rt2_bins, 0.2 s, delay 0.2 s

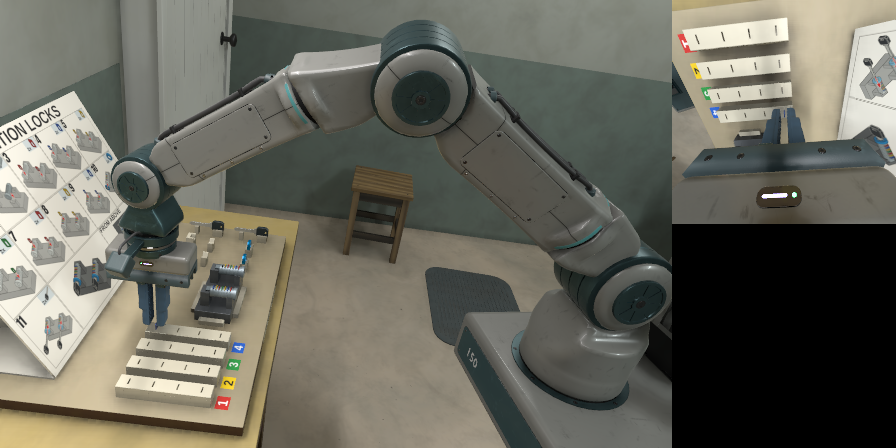R 654 -150 889, 0 0 -100, 98 -22 0, 9. Base. Camera 572 464 1390, -23 -85 -47, -97 19 14

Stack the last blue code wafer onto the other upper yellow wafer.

0 128 128 127 128 128 128 233 128 128 128
